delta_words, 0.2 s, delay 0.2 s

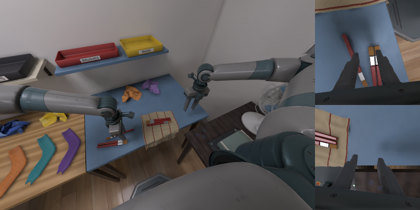R 207 537 433, -7 100 -2, 96 8 26, 46. L -200 586 272, 1 100 0, 20 0 -98, 39. Base. Head -23 49. Camera 649, 0 76 65, 100 0 0

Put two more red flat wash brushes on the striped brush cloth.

R right 0 L left 65 down 10 near 29 tipaway 0
